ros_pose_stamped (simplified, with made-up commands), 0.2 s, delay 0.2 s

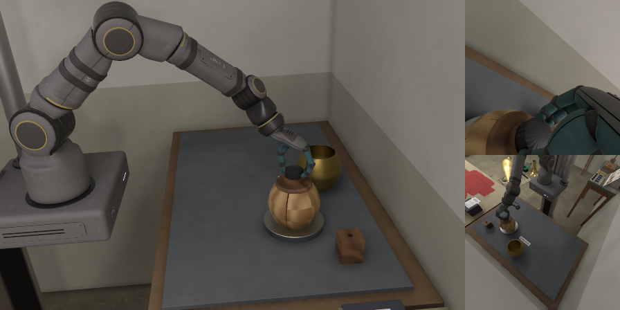R 595 41 169, -1 1 -100, 90 -44 -1, 35, tips 13 15 104, 18 62 105, 3 63 105. Base. Camera 425 -871 694, 2 89 -46, 100 -6 -5
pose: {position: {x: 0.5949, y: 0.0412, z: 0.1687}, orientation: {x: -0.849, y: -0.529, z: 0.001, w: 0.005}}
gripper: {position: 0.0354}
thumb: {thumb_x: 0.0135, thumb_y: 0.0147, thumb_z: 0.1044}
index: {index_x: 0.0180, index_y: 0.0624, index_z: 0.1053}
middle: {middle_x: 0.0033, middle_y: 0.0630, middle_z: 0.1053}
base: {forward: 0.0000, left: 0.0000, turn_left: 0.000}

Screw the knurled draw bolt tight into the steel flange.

pose: {position: {x: 0.5958, y: 0.0390, z: 0.1682}, orientation: {x: -0.998, y: -0.070, z: 0.001, w: -0.002}}
gripper: {position: 0.0207}
thumb: {thumb_x: 0.0146, thumb_y: 0.0267, thumb_z: 0.1020}
index: {index_x: 0.0175, index_y: 0.0545, index_z: 0.1038}
middle: {middle_x: 0.0033, middle_y: 0.0584, middle_z: 0.1038}
base: {forward: -0.0001, left: 0.0001, turn_left: 0.000}
